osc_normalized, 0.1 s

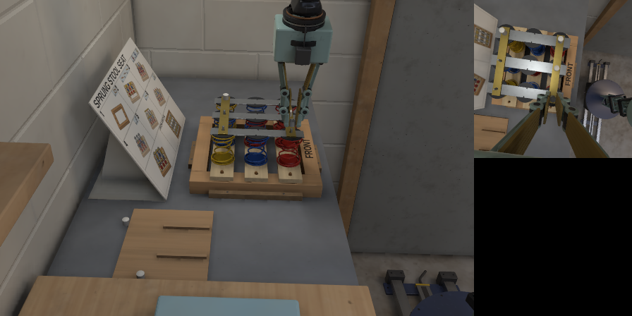R 623 -287 1035, -3 -9 -100, -95 30 0, 15. Base. Camera 1049 647 1575, -24 -80 -55, -96 28 2

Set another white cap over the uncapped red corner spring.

[0.000, 0.001, -0.005, 0.000, 0.000, 0.000, 1.00, 0.000, 0.000, 0.000]
